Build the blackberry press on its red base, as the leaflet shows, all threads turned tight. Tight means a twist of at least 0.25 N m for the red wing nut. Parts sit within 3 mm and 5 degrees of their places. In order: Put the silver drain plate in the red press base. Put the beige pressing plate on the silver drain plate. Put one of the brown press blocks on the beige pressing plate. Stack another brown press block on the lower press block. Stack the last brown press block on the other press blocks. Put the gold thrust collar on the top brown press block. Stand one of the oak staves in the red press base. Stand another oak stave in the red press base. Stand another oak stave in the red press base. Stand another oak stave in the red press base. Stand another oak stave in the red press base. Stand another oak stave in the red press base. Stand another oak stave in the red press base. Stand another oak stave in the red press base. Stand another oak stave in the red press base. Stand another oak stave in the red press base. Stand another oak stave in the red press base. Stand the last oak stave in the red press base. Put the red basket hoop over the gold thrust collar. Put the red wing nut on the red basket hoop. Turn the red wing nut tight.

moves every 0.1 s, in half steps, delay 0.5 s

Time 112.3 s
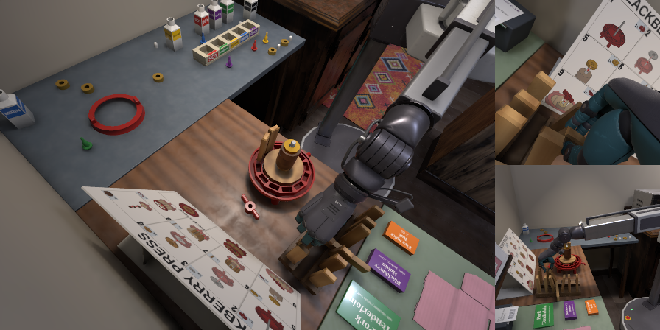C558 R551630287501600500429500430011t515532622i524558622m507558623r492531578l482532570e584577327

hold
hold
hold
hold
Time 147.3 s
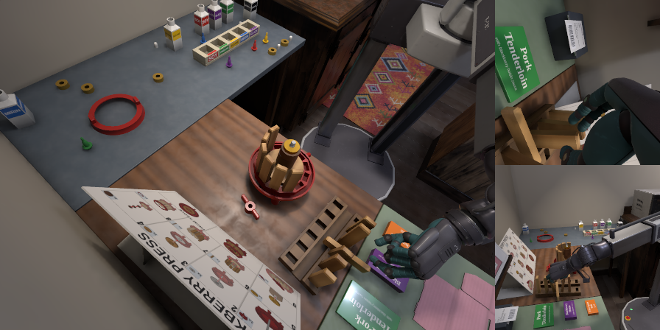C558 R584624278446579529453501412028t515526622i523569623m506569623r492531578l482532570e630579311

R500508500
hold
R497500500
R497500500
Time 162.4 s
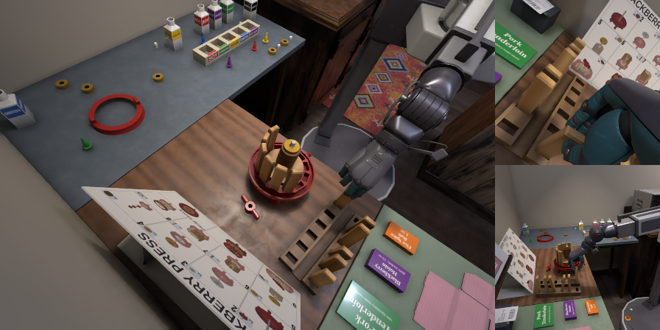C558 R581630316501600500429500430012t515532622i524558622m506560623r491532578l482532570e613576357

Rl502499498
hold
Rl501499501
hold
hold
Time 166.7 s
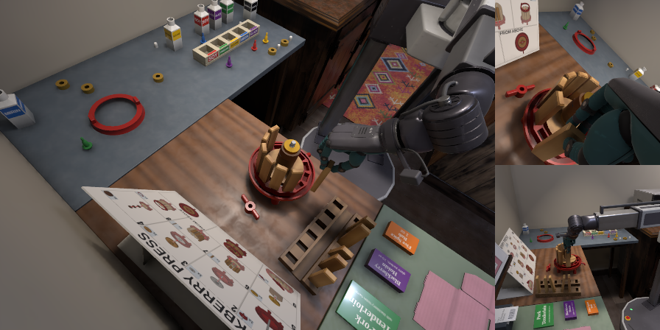C558 R559612322499600500415499553008t516536621i524560622m507558622r492530573l484530563e600562330

R494504500503510500500
hold
R500500500500500500500
R500500500
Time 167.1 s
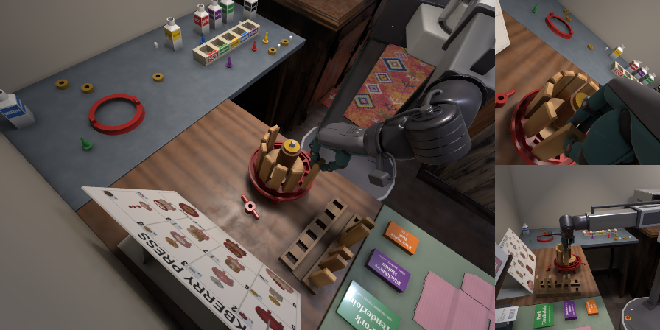C558 R554612323500600501430499571008t516536621i524560622m507558622r492530573l484530563e591562325

hold
R497502500500498500500
R496504502
R497504503500498503500
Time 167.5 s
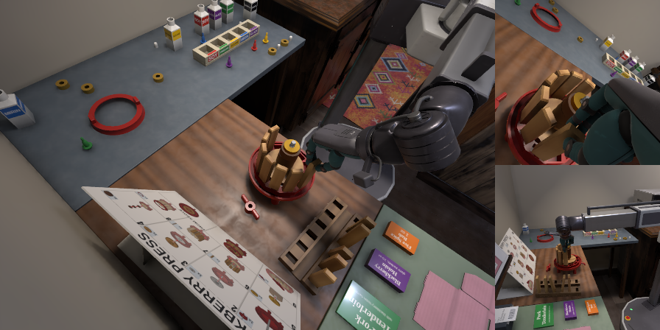C558 R552613324500600502439499579008t516536621i524560622m507558622r492530573l484530563e588563323

R497504503
R499506501500498500500
R499510499
R500518497
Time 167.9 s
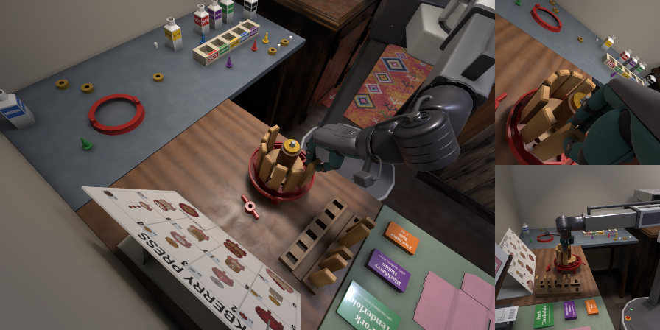C558 R552613324499600501438499579008t516536621i524560622m507558622r492530573l484530563e588563323

R501524499
R500522500
R499516499
R499508499
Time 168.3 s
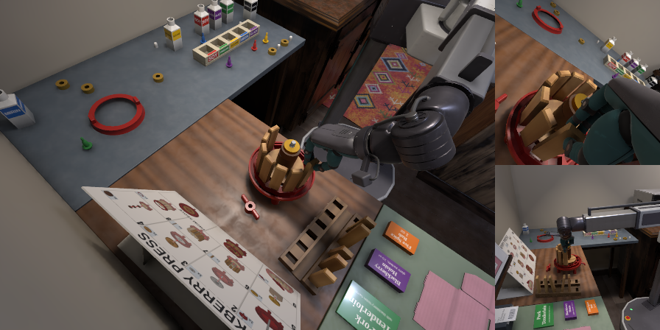C558 R551614325498600501437498578008t516536621i524560622m507558622r492530573l484530563e588564324

hold
hold
R500502500t501515494i499493498m499492496r500500499l500500501
Rt500505498i500498499m500497499l499500500
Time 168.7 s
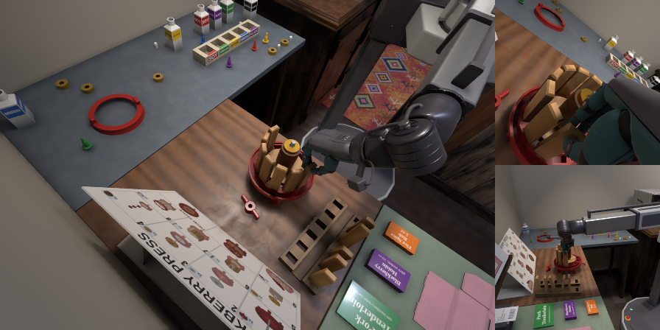C558 R551619325498600501437498578008t516536621i524560622m507558622r492530573l484530563e588568324

Rt500499500i500501500m500501500r499500500l501500500
R501500499r499500500l501500500
Rt500499500i500501500m500501500r500500501
R499496499i500501500m500501500r501500500
R499476499t500497500i500503500m500503500
R500458500500498500500t500492500i500507501m500508500r500500501l500501502
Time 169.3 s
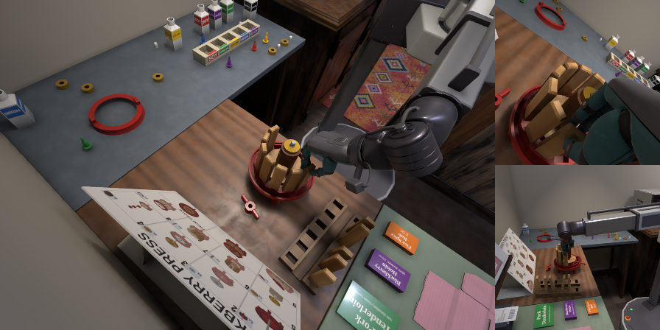C558 R551620325498600501437498578008t516536621i524560622m507559622r492530573l484530563e588569324

R503456497500488500500i500508501r499501502l499500503
R507464493499478499500t499495501m499505500r499501503l499502505
R515472486499470499500m499502500r500501503
R522482482499466499500i499500500
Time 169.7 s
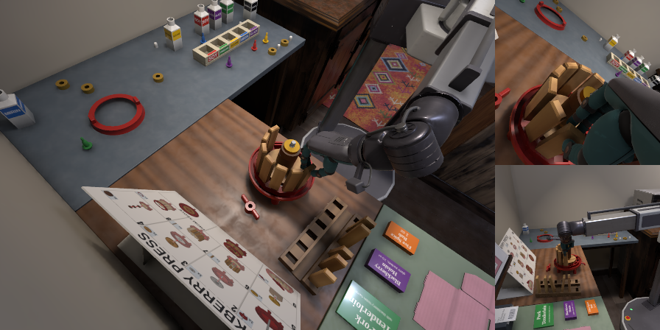C558 R551620325498600501437498578012t516534621i524561622m507560623r491530574l484529563e588569324

R526490477497464497500i500499500l499501502
R527496476497464497500l499501502
R529502477498464496500l499501503
R529504477498466496500
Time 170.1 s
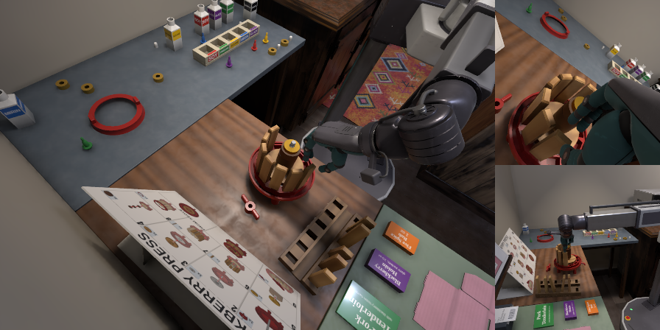C558 R552611324499600501431499572027t516527621i524569623m507568623r491531576l483530566e590561325

R527506476497466497500
R527508476497464497500
R531512471498464496500
R534514468500464497500
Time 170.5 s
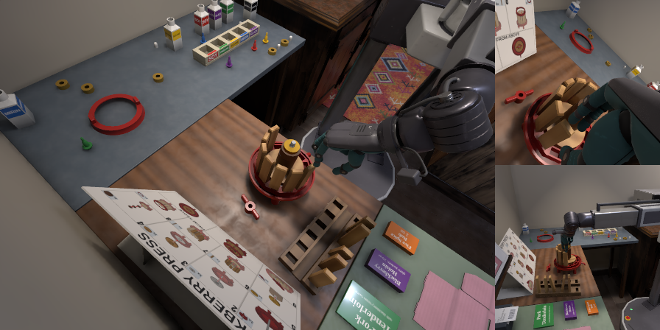C558 R558608320500600499414501551028t515526622i524569623m506569623r492531578l482532569e598558329

R526512477500464497500
R516508485498466496500
R519510482498466496500
R528514474500466494500
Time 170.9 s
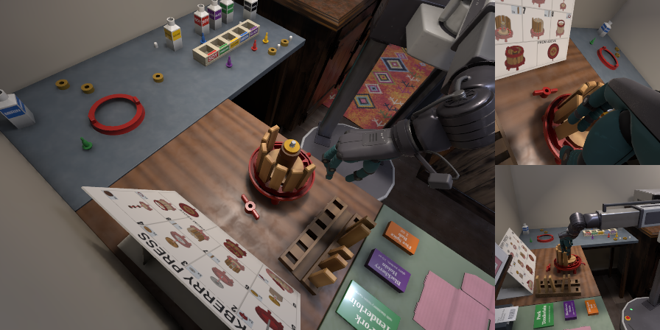C558 R564609314503600498403504526028t515526622i524569623m506569623r492531578l482532570e604559332

R530514473501466496500
R526514475500464497500
R526514477500464497500
R526512477501466496500
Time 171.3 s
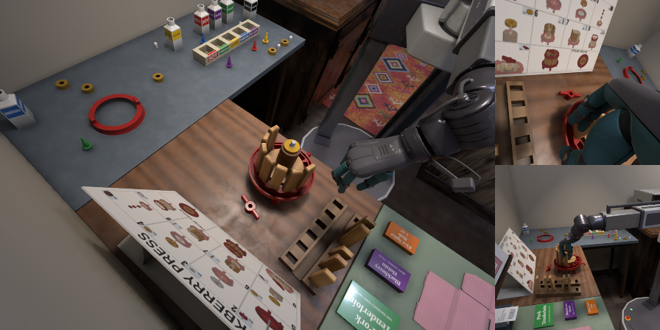C558 R570612309506600500400506499028t515526622i524569623m506569623r492531578l482532571e608560334

R526512475501466496500
R526514475501464496500
R526516477501466496500
R522518479500468497500
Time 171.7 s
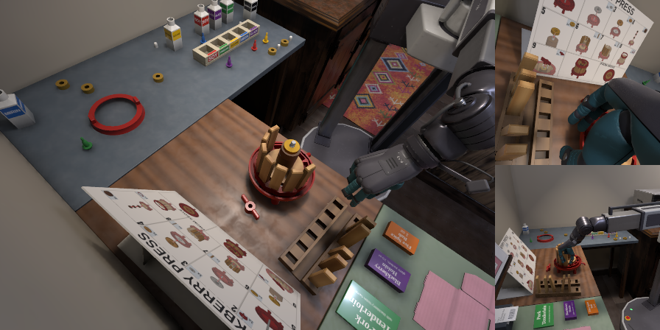C558 R576615304509600502404509472028t515526622i524569623m506569623r492531578l482532571e611562334

R516516485500474497500
R509514490501482499500
R504508496501490499500
hold
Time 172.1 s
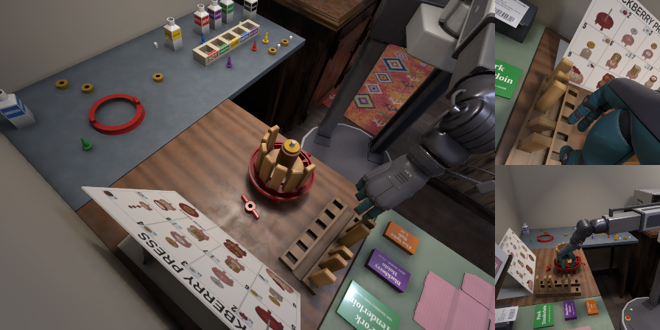C558 R582618299510599506416512447028t515526622i524569623m506569623r492531578l482532571e612564334

hold
hold
R499506499
R497512497
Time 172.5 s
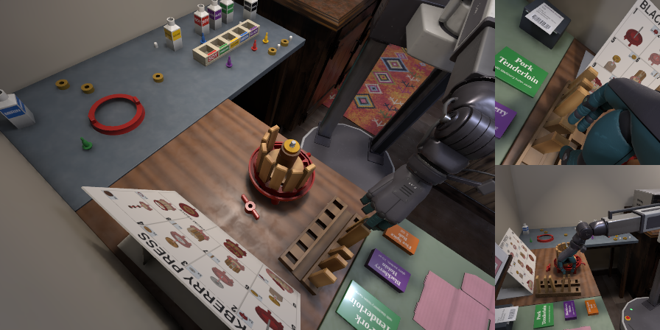C558 R586621296510599509428514432028t515526622i524569623m506569623r492531578l482532571e612567333

R497514497
R497512500
R497508500
hold
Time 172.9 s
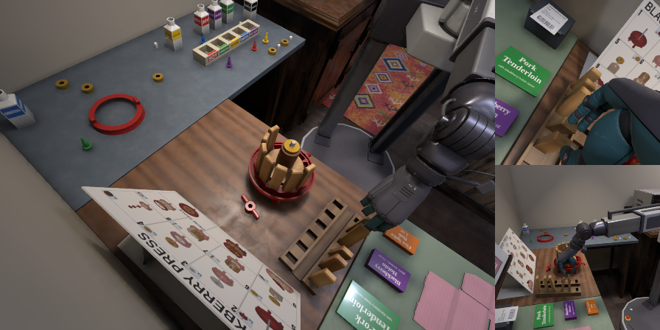C558 R586622295511599509429514431028t515526622i524569623m506569623r492531578l482532571e612567333

hold
hold
R500502500
R500504500
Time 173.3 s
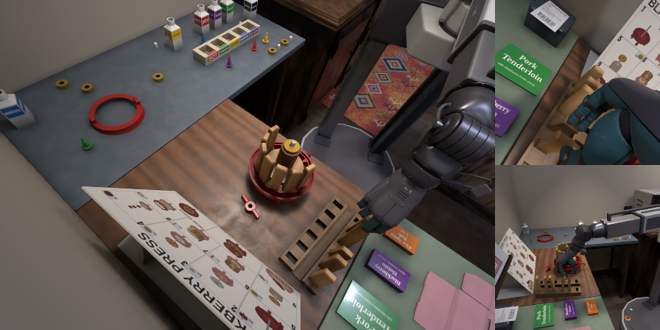C558 R586624295511599509429514431028t515526622i524569623m506569623r492531578l482532571e611569333

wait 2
R495504493m500501500
R491504489
R488504489
R488504489i500502500
R488504489m500502501
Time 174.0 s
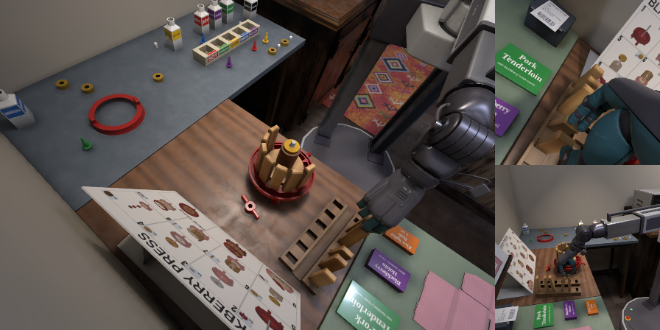C558 R586625295510599509429514431027t515526622i524569623m506569623r492531578l482532571e611569333

R488504489i500503500
hold
R499502499m500503501
R503496503499500501500
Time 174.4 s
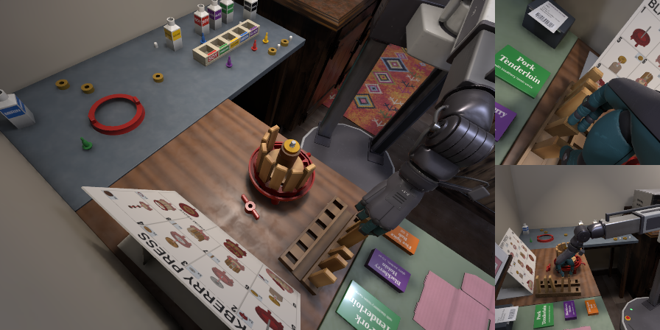C558 R584624294510599509429514431027t515526622i524568623m506568622r492531578l482532571e610569331

R506488505496500504500i500500501m500503501
R512490511490500508500i500499500m500501500
R516498515489500509500m500499500
R516504515491500510500
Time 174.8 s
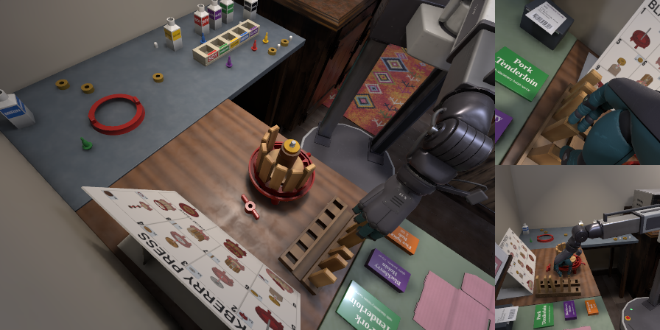C558 R582624292510599509429514431028t515526622i524570623m506568622r492531578l482532571e608569330

R512504514492500509500
Rm500499500
R501500501499500501500
hold
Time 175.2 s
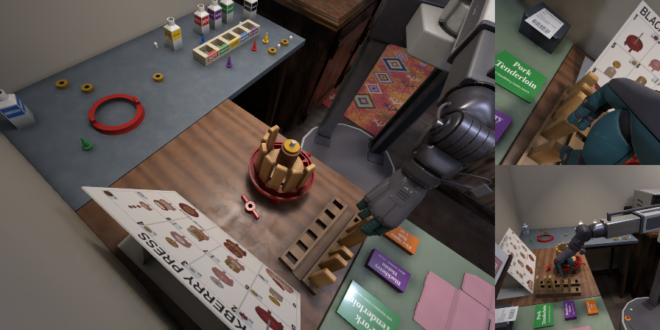C558 R584623294506600504429507430029t515526622i524570623m506571623r492531578l482532571e611569333

hold
R497516500t500502500i500499500m500497500
R497530500500502500500t500506500i500496500m500494500
R497532497
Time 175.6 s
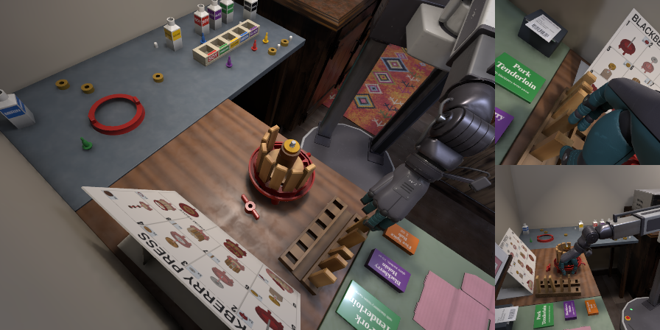C558 R586623296501600500429501430028t515526622i524569623m506569623r492531578l482532571e616571339

R499528499t500505500i500496500m500494500
R499516499t500505500i500496500m500494500
Rt500505500i500496500m500494500
Rt500505500i500495500m500494500
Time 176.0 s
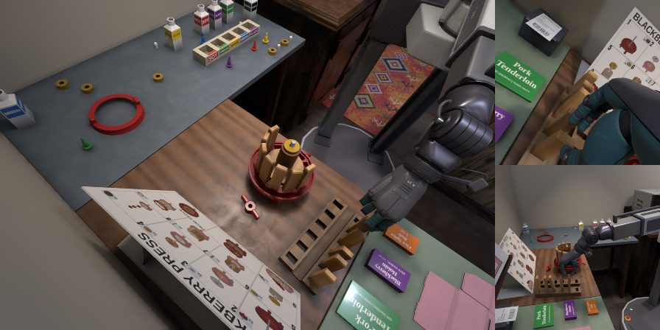C558 R586626296501600500428500430026t515527622i524569623m506568623r492531578l482532571e617572339

Rt500500499i500495499m500499499
R500502500t500499499i500495499
Ri500499500
Rt501512497i499498500m500493498r500500499l501500499
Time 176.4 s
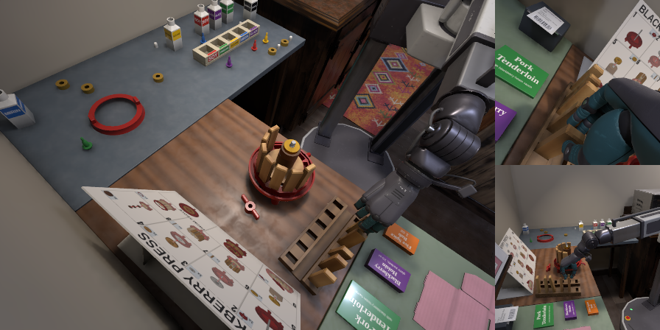C558 R586630296501600500428500431013t515534622i524564623m506560623r492531578l482532571e616577338

Rt502521493i499495499m499489497r500499496l501499496
Rt503525489i498490497m499487494l502499496
Rt502523490m499487494r500499496l502499496
Rt502523490i498489497m499486494r500499496l502498497
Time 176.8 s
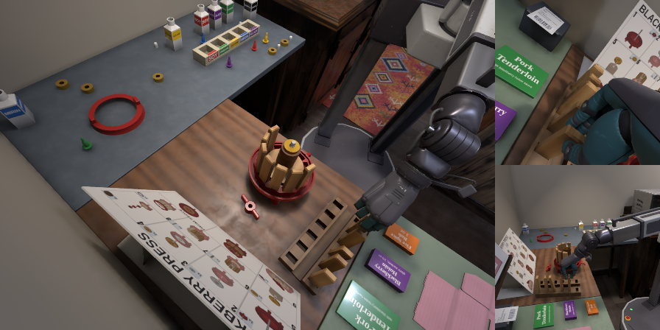C558 R586630296501600500428500431011t515532622i524559622m506559623r492531578l482532571e616577338

hold
hold
hold
hold
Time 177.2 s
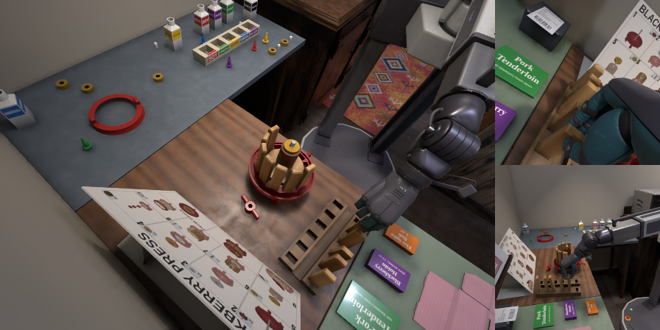C558 R586630296501600500428500431007t516536622i523559622m506557623r492530575l483531567e616577338

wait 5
R499476499
R496452504500498500500
R485448535500486500500
R472456567500474500500
R471466587500468500500
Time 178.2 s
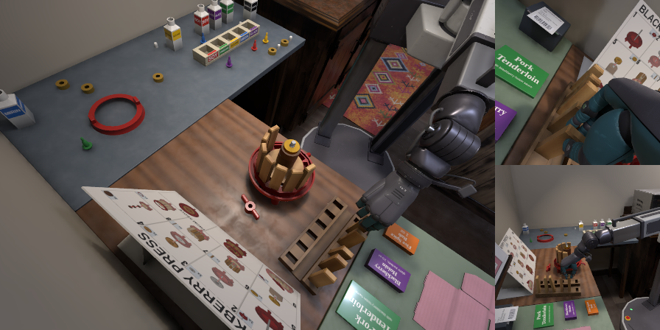C558 R586630296501600500428500431007t515535622i523558622m505557624r492530573l484529564e616577338

R471476598500466500500
R470482599500468500500
R466482598500468500500
R457482596500466500500
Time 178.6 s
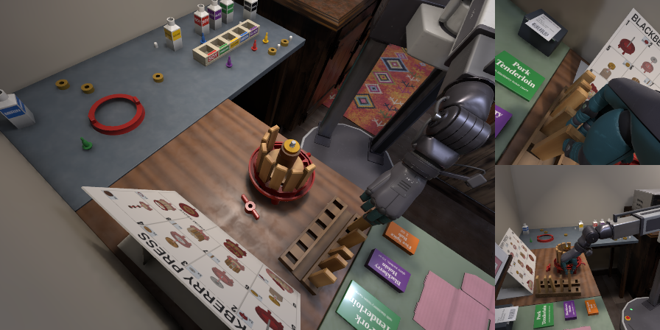C558 R585622299501600500431500427007t515535622i523558622m505557624r492530573l484529564e615570342

R447482589500466500500
R433480577501466501500
R421480566501466501500
R412482556501466499500
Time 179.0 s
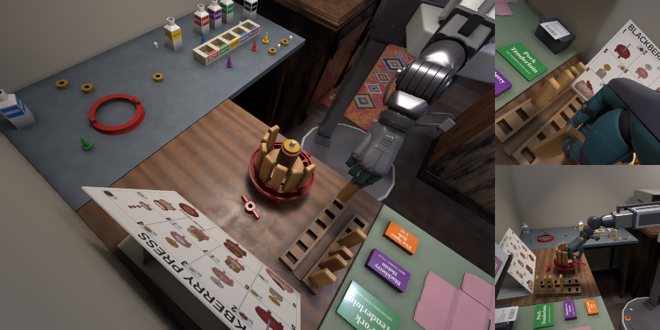C558 R579616320500600499451499413007t515535622i523558622m505557624r492530573l484529564e606565363

R408484549501466499500
R408490546501468501500
R416502546501470501500
R442518534500476500500
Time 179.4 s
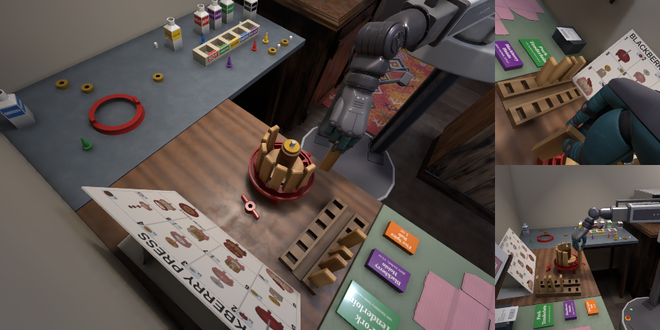C558 R567612339500600498475498403007t515535622i523558622m505557624r492530573l484529564e591562382

R468530520500484500500
R488522508501492501500
R499508501
hold
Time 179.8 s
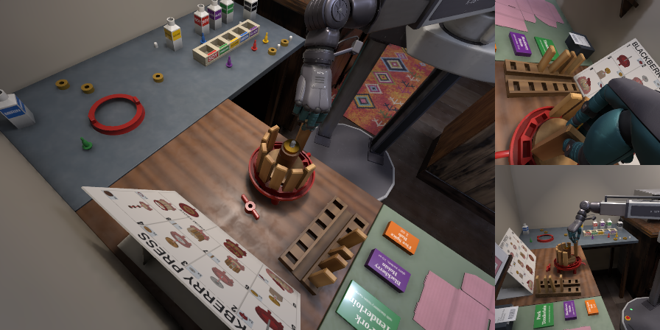C558 R548608351500600498501498400007t515535622i523558622m505557624r492530573l484529564e566559390

hold
R500500497
hold
hold
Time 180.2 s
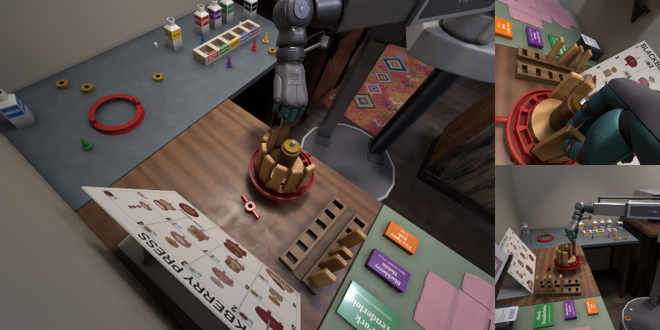C558 R539613357500600498514498401007t515535622i523558622m505557624r492530573l484529564e554563393

R501500496
hold
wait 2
R501502496500494500500
R502506491501490501500
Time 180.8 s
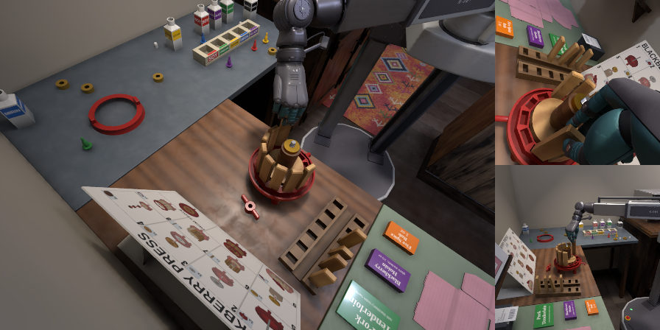C558 R539613357500600498514498401007t515535622i523558622m505557624r492530573l484529564e554563393

R501510493501492501500
R500512497
R500516497
R500522497
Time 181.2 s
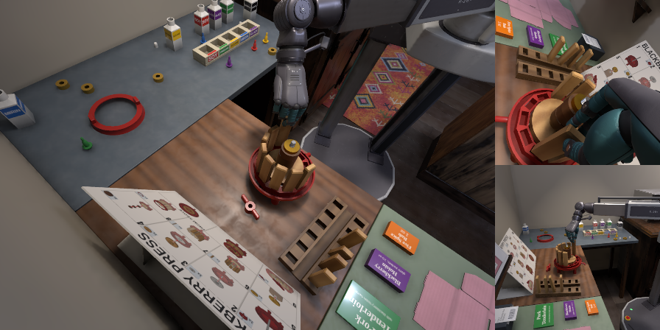C558 R539613357500600498515498401007t515535622i523558622m505557624r492530573l484529564e554563393

R501522499
R501516499
R500508497
hold
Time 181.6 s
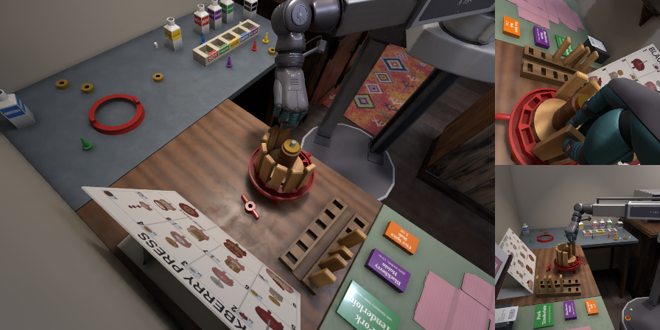C558 R539615356499600498519499402007t515535622i523558622m505557624r492530573l484529564e553564392

hold
hold
R501502499t501512496i499495499m500493497r500500499l500499500
Rt500501500i501500500m500501500r500500499l499500500
